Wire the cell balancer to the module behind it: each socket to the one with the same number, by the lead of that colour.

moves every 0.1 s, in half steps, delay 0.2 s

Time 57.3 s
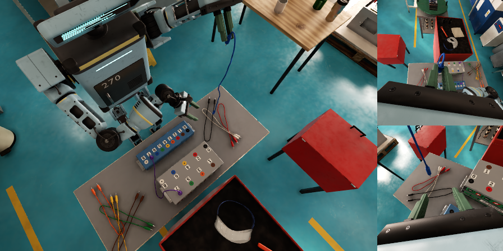C567 R515728361570571490486500401060e419707321 L531612367530571436409501458011e532633448

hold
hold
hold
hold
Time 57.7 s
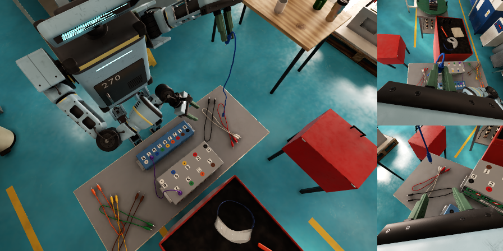C567 R515728361570571490486500401060e419707321 L531612367530571436409501458011e532633448

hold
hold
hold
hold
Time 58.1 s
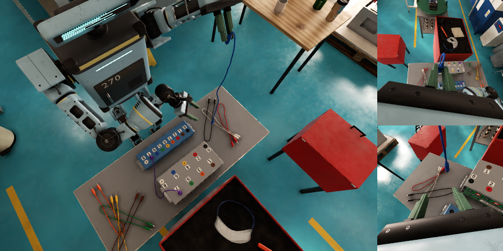C567 R515728361570571490486500401060e419707321 L531612367530571436409501458011e532633448

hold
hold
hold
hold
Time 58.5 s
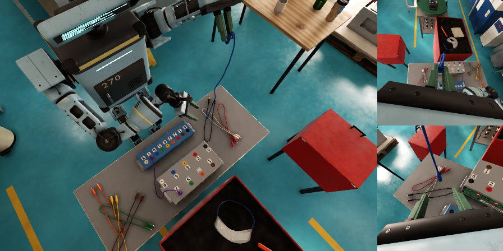C567 R515728361570571490486500401060e419707321 L531612367530571436409501458011e532633448

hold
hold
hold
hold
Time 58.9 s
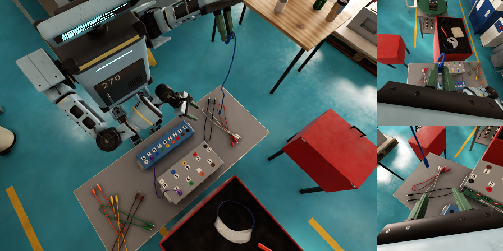C567 R515728361570571490486500401060e419707321 L531612367530571436409501458011e532633448

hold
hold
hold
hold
